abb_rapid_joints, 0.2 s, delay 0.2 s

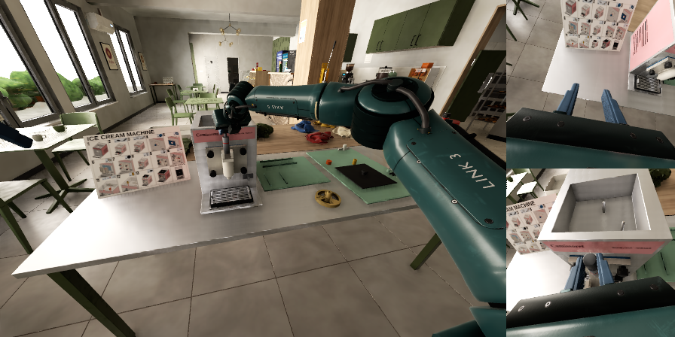R joints 114 11 -115 57 -89 43 40, 730 -43 341, 76 21 -62, 26 -97 0, 22. L joints 147 68 -119 100 -86 76 30, 511 380 412, 64 0 -77, 0 -100 0, 43. Torso joints 377. Base. Camera 118 -19 530, 85 -18 -50, -20 -98 0
T_ROB_R: MoveAbsJ [114.5,10.7,-114.7,57.4,-89.1,42.9,39.6], vmax, fine, tool0;
T_ROB_R: g_MoveTo 22.3;
T_ROB_L: MoveAbsJ [147.3,67.8,-119.5,100.1,-85.7,76.0,29.8], vmax, fine, tool0;
T_ROB_L: g_MoveTo 42.9;
Set_torso [377.3];
Set_base [0.0,0.0,0.0];

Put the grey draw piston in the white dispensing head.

T_ROB_R: MoveAbsJ [114.0,10.9,-115.3,58.4,-90.3,42.0,41.0], vmax, fine, tool0;
T_ROB_R: g_MoveTo 0.3;
Set_base [0.0,-0.2,0.0];
